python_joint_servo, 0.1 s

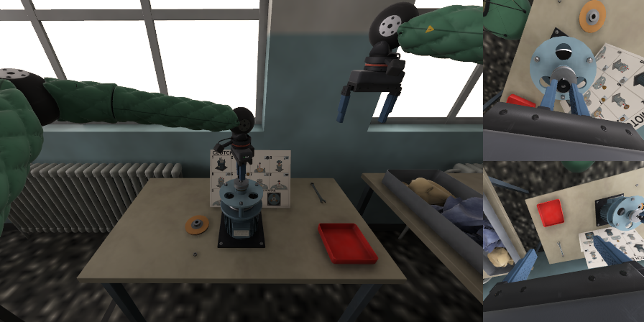R joints 133 59 -111 110 -65 99 -131, 664 -345 541, 0 0 -100, 0 100 0, 110. L joints 109 28 -108 106 104 -77 2, 722 0 304, 0 0 -100, 95 31 0, 25. Torso joints 677. Base. Head 0 30. Camera 155 -3 700, 86 0 -51, 0 -100 0
right.servo_j([2.319, 1.038, -1.929, 1.927, -1.132, 1.721, -2.287])
right.gripper.move(0.110)
left.servo_j([1.911, 0.484, -1.886, 1.851, 1.814, -1.343, 0.034])
left.gripper.move(0.025)
torso.move(0.677)
base.move(0.000, 0.000, 0.000)
head.move(0.001, 0.525)

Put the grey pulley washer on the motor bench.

right.servo_j([2.320, 1.036, -1.928, 1.927, -1.131, 1.722, -2.285])
left.servo_j([1.941, 0.521, -1.881, 1.867, 1.839, -1.366, 0.035])
left.gripper.move(0.000)
head.move(-0.002, 0.526)
